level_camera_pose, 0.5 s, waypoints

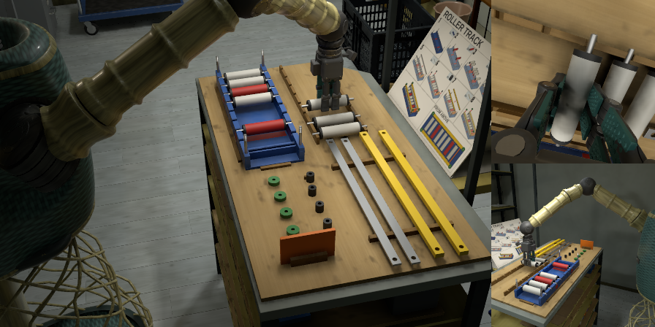R 185 927 1528, 0 100 0, 19 0 -98, 30. Base. Camera 989, -3 60 80, 100 5 0
R546732632500600500519500402030 B500500500

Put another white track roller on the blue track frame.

R527723631499600500519500402002
